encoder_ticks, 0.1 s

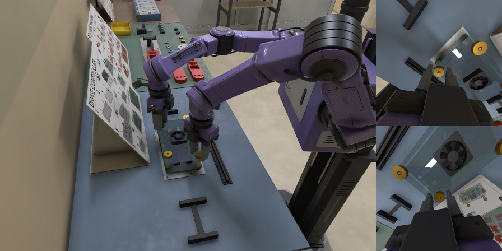R joints 90 6 92 62 -54 -112 -69, 571 12 76, 0 0 -100, 32 95 0, 34. L joints 149 16 25 117 -23 -54 105, 438 152 75, 0 0 -100, 74 -67 0, 34. Torso joints 656. Base. Camera 478 766 696, 0 -77 -64, -100 -2 3
3075,2120,3094,2759,1435,768,1268,34,3743,2231,2337,3375,1786,1436,3243,34,656,0,0,2048

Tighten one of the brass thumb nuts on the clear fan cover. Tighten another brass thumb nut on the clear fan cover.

3039,2117,3152,2759,1402,722,862,34,3787,2129,2275,3375,1933,1493,3531,34,656,0,0,2048
